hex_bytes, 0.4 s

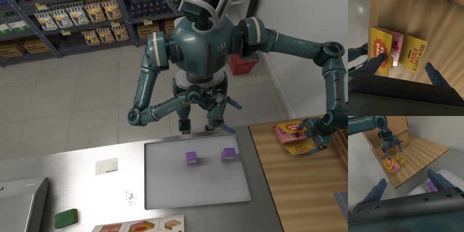R 188 721 350, 81 49 -33, -37 0 -93, 110. L 530 872 302, 0 100 2, 19 2 -98, 110. Base. Camera 977, -9 88 46, 99 10 0

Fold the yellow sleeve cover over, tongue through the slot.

80080080080080080000C7F9828853811802802000800800800
